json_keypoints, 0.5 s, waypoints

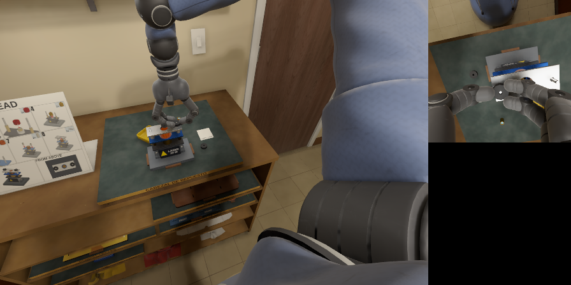R 627 -244 166, 0 0 -100, 50 86 0, 14, tips 0 -20 157, 15 16 160, -15 17 159. Base. Camera 122 -53 587, 58 -41 -70, -57 -82 0
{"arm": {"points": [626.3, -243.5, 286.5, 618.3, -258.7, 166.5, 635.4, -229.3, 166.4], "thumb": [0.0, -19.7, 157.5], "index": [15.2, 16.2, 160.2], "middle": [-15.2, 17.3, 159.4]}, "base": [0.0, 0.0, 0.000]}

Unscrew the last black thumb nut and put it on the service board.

{"arm": {"points": [626.1, -243.0, 285.6, 630.8, -252.3, 165.6, 622.6, -234.1, 165.6], "thumb": [0.0, -8.3, 152.0], "index": [15.2, 5.8, 154.2], "middle": [-15.2, 6.3, 154.4]}, "base": [-0.2, -0.2, 0.000]}
